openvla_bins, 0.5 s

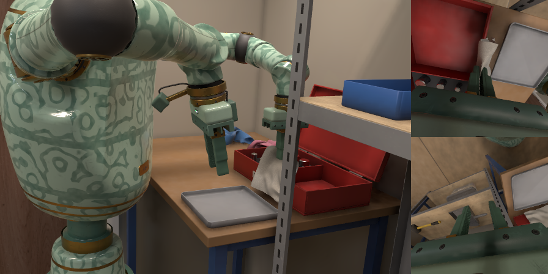R 23 50 824, 15 94 30, -28 -25 93, 38. L 199 45 1158, -5 97 25, -92 5 -40, 4. Base. Camera 449, 5 -97 -25

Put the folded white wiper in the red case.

128 128 128 128 128 128 88 152 142 143 128 128 128 13 128 128 128
